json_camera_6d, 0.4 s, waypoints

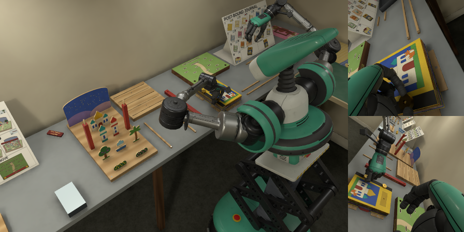R 416 -403 1498, -22 79 57, -86 12 -49, 36, tips 15 22 125, 23 73 125, 6 72 125, -10 40 66, -21 39 59. L 224 -77 1484, 0 73 69, -58 56 -59, 9, tips 18 -29 107, 19 -63 108, 7 -44 66, -10 -41 58, -21 -40 53. Base. Camera 992, 0 -73 -68
{"right": {"position": [0.416, -0.403, 1.498], "rotation": [0.455, 0.602, -0.656, -0.864, 0.120, -0.489], "gripper": 0.036, "thumb": [0.015, 0.022, 0.125], "index": [0.023, 0.073, 0.125], "middle": [0.006, 0.072, 0.125], "ring": [-0.010, 0.040, 0.066], "little": [-0.021, 0.039, 0.059]}, "left": {"position": [0.224, -0.077, 1.484], "rotation": [0.816, 0.397, -0.419, -0.577, 0.561, -0.593], "gripper": 0.009, "thumb": [0.018, -0.029, 0.107], "index": [0.019, -0.063, 0.108], "middle": [0.007, -0.044, 0.066], "ring": [-0.010, -0.041, 0.058], "little": [-0.021, -0.040, 0.053]}, "base": [0.000, 0.000, 0.000]}

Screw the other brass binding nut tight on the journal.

{"right": {"position": [0.416, -0.403, 1.499], "rotation": [0.455, 0.602, -0.656, -0.864, 0.121, -0.489], "gripper": 0.036, "thumb": [0.015, 0.021, 0.125], "index": [0.024, 0.073, 0.125], "middle": [0.006, 0.073, 0.126], "ring": [-0.010, 0.041, 0.066], "little": [-0.021, 0.039, 0.059]}, "left": {"position": [0.225, -0.077, 1.484], "rotation": [0.140, 0.679, -0.721, -0.990, 0.099, -0.099], "gripper": 0.000, "thumb": [0.018, -0.034, 0.104], "index": [0.020, -0.055, 0.104], "middle": [0.007, -0.045, 0.063], "ring": [-0.011, -0.042, 0.056], "little": [-0.021, -0.041, 0.052]}, "base": [0.000, 0.000, 0.000]}
